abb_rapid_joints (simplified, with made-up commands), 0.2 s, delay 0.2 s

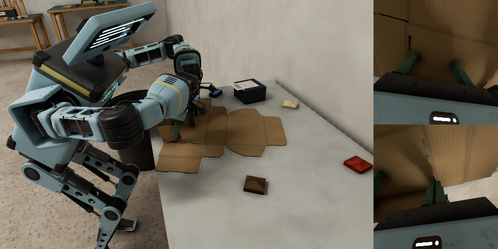R joints 138 30 -95 102 113 -93 73, 463 -113 847, -24 0 -97, -4 -100 1, 3. L joints 137 22 -99 98 99 -84 73, 512 59 815, 1 0 -100, -4 -100 0, 84. Torso joints 256. Base. Camera 647 -956 1396, -14 85 -51, 99 12 -7
T_ROB_R: MoveAbsJ [137.5,30.1,-95.0,101.5,113.0,-93.4,73.3], v10, fine, tool0;
T_ROB_R: g_MoveTo 3.3;
T_ROB_L: MoveAbsJ [137.0,21.7,-98.6,98.1,99.0,-84.0,72.9], v10, fine, tool0;
T_ROB_L: g_MoveTo 83.9;
Set_torso [255.9];
Set_base [0.0,0.0,0.0];

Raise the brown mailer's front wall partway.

T_ROB_R: MoveAbsJ [136.3,29.7,-95.3,100.0,111.7,-92.6,72.4], v30, fine, tool0;
T_ROB_R: g_MoveTo 4.5;
T_ROB_L: MoveAbsJ [135.9,21.8,-99.3,98.3,98.2,-83.0,72.2], v40, fine, tool0;
Set_base [-0.1,0.0,0.0];
